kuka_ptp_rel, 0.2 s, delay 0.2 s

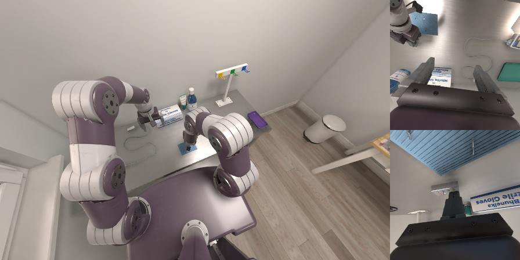R joints -15 31 81 59 37 -36 -7, 487 -156 36, 65 -19 -74, 28 96 0, 0. L joints -18 32 8 97 0 43 18, 462 57 253, 0 0 -100, 0 100 0, 94. Torso joints 816. Camera 7 -23 858, 50 -18 -85, -33 -94 0

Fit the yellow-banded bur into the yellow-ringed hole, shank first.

R: GRIP(15.4)
L: PTP_REL {A1 -0.02, A2 -0.06, A3 0.02, A4 0.06, A5 -0.01, A6 -0.04, A7 0.02}
